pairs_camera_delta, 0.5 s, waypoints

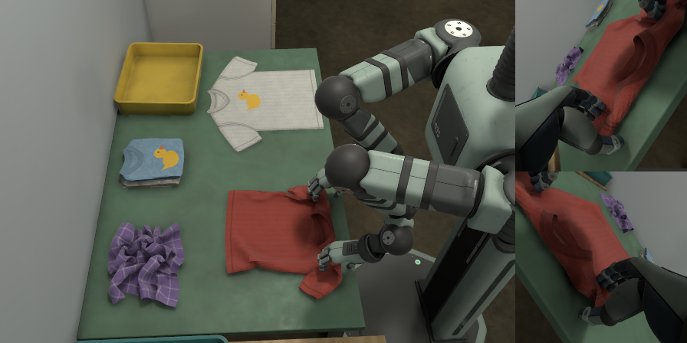R 183 67 1365, -7 63 78, -97 15 -20, 45, tips 12 10 105, 17 68 105, 4 68 106, -10 69 102. L 195 225 1245, -7 61 79, 98 18 -5, 45, tips 13 -10 105, 18 -68 105, 3 -68 105, -10 -69 102. Base. Camera 1920, -1 -62 -79

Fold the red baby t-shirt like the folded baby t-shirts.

R: position x=-56 y=-103 z=-54 rotation rx=+1.1 ry=-3.4 rz=-10.4 grip=-1 thumb thumb_x=+0 thumb_y=+0 thumb_z=+0 index index_x=+0 index_y=+1 index_z=+0 middle middle_x=+0 middle_y=+0 middle_z=+0 ring ring_x=+0 ring_y=+0 ring_z=+0 | L: position x=-55 y=-25 z=-118 rotation rx=-1.1 ry=+8.8 rz=+5.5 grip=-1 thumb thumb_x=+0 thumb_y=+0 thumb_z=+0 index index_x=+0 index_y=+0 index_z=+0 middle middle_x=+0 middle_y=+0 middle_z=+0 ring ring_x=+0 ring_y=+1 ring_z=+0 | base forward=+0 left=+0 turn_left=+0.0
